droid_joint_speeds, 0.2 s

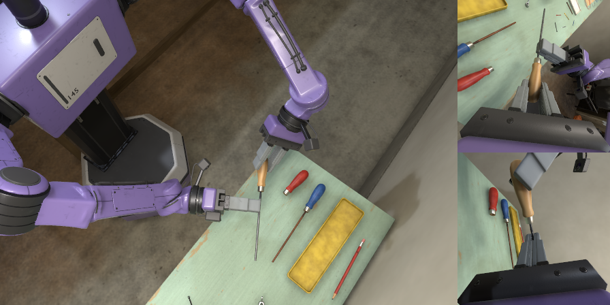R joints 118 14 29 103 -42 68 55, 649 -38 108, 89 46 -2, 6 -8 99, 4. L joints 120 15 32 65 30 -73 150, 614 59 121, -7 -67 -74, -77 -44 47, 24. Torso joints 667. Camera 696 -222 902, -20 31 -93, 84 55 0

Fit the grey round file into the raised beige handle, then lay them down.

[0.39, 0.08, 0.01, 0.23, 0.63, -0.88, 0.18, 1.00, 0.39, 0.02, -0.15, 0.56, -0.34, 0.70, -0.50, 1.00, 0.001]
